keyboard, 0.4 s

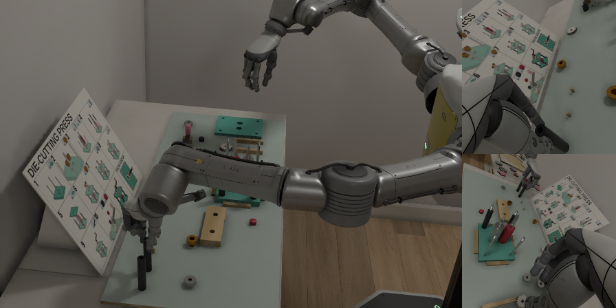R 123 725 1613, -1 100 0, -71 0 -71, 29, tips 15 28 135, 25 73 136, 7 74 135, -11 44 71. L -142 867 1057, 0 100 0, 57 0 -82, 5, tips 16 -35 135, 17 -66 136, 7 -47 80, -11 -43 71. Base. Camera 958, 3 51 86, 100 -5 0

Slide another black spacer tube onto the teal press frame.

L> r9 s1 x5 thumb 1 -12 -5 index 2 12 -5 middle 0 0 -4 ring 0 0 -3
